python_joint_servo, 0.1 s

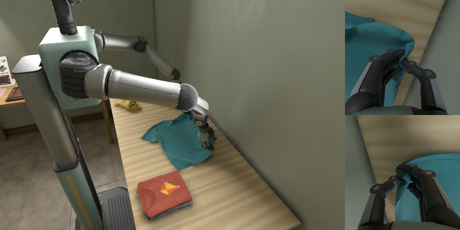R joints 79 21 -122 71 -39 -16 -42, 659 -166 85, 37 0 -93, -93 -6 -37, 1, tips 0 -5 143, 23 3 144, 0 13 148, -23 4 144. L joints 80 24 -120 72 -39 -17 -36, 676 180 106, 40 0 -91, 91 10 40, 1, tips 0 6 143, 23 -5 144, 0 -13 147, -23 -5 144. Torso joints 916. Base. Camera 149 -895 897, 29 77 -57, 94 -35 0
right.servo_j([1.374, 0.370, -2.127, 1.233, -0.687, -0.283, -0.738])
right.gripper.move(0.001)
right.move_thumb(0.000, -0.005, 0.143)
right.move_index(0.023, 0.003, 0.144)
right.move_middle(0.000, 0.013, 0.148)
right.move_ring(-0.023, 0.004, 0.144)
left.servo_j([1.396, 0.420, -2.097, 1.258, -0.678, -0.300, -0.623])
left.gripper.move(0.001)
left.move_thumb(0.000, 0.006, 0.143)
left.move_index(0.023, -0.005, 0.144)
left.move_middle(0.000, -0.013, 0.147)
left.move_ring(-0.023, -0.005, 0.144)
torso.move(0.916)
base.move(0.000, 0.000, 0.000)

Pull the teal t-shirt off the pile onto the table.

right.servo_j([1.358, 0.365, -2.142, 1.221, -0.636, -0.315, -0.765])
right.move_thumb(0.000, 0.002, 0.140)
right.move_middle(0.000, 0.002, 0.144)
right.move_ring(-0.023, 0.003, 0.144)
left.servo_j([1.359, 0.411, -2.102, 1.233, -0.642, -0.323, -0.623])
left.gripper.move(0.000)
left.move_thumb(0.000, -0.001, 0.139)
left.move_middle(0.000, -0.004, 0.144)
left.move_ring(-0.023, -0.004, 0.144)
